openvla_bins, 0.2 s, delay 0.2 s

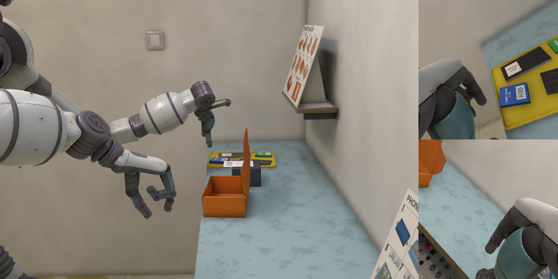R -125 163 1158, 20 94 27, 93 -27 25, 16, tips 22 33 153, 23 84 155, 9 54 93. L -2 11 2046, 4 97 24, 7 24 -97, 39, tips 22 -18 145, 22 -99 145, 8 -55 93. Base. Camera 1388, -3 -97 -24

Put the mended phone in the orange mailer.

128 128 128 128 128 128 34 128 128 128 128 128 128 128 128 128 128 128 128 128 128 128 84 128 128 128 128 128 128 128 128 128 131 136 127
